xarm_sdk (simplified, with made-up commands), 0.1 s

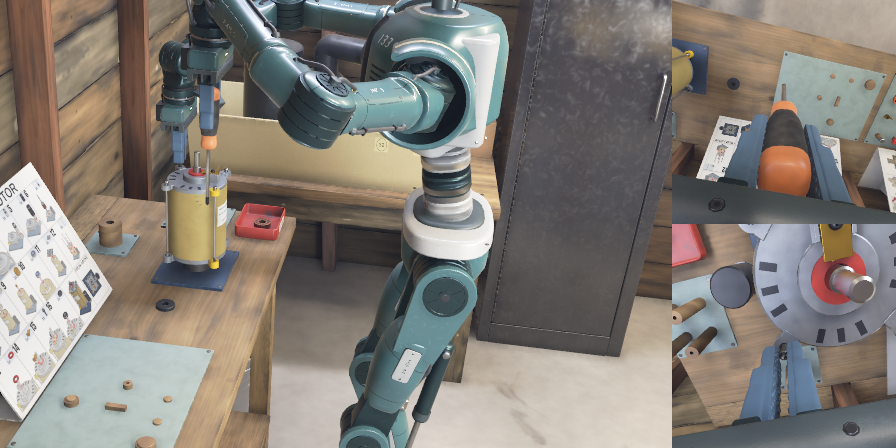R 531 -50 236, 0 -2 -100, -1 100 -2, 8. L 382 300 452, 1 0 -100, 1 100 0, 29. Base. Camera 61 1607 921, 7 -90 -43, -99 -11 7
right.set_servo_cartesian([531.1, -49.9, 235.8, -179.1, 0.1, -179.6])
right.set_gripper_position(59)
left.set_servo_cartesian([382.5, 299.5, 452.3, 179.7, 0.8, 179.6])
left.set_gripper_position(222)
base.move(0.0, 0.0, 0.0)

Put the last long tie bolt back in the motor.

right.set_servo_cartesian([531.1, -49.9, 226.8, -179.1, 0.1, -180.9])
right.set_gripper_position(1)
left.set_servo_cartesian([382.4, 299.3, 452.7, 179.7, 0.9, 179.6])
left.set_gripper_position(5)
base.move(0.0, 0.1, 0.0)
